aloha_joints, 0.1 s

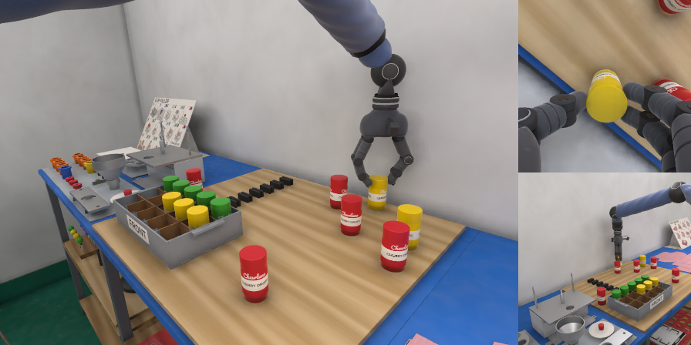R joints 106 8 -132 50 -67 37 -6, 1032 -141 101, 0 0 -100, -77 64 0, 37, tips 0 -30 177, 15 29 178, -15 29 178. Torso joints 623. Base. Camera 373 -635 388, 49 81 -32, 85 -53 -5
[1.843, 0.135, -2.304, 0.878, -1.176, 0.642, -0.103, 0.24, 0.000, -0.030, 0.177, 0.015, 0.029, 0.178, -0.015, 0.029, 0.178, 0.623, 0.000, 0.000, 0.000]

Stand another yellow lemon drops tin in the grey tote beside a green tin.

[1.880, 0.133, -2.302, 0.881, -1.207, 0.664, -0.117, 0.14, 0.000, -0.016, 0.173, 0.015, 0.017, 0.175, -0.015, 0.017, 0.175, 0.623, 0.000, 0.000, 0.000]
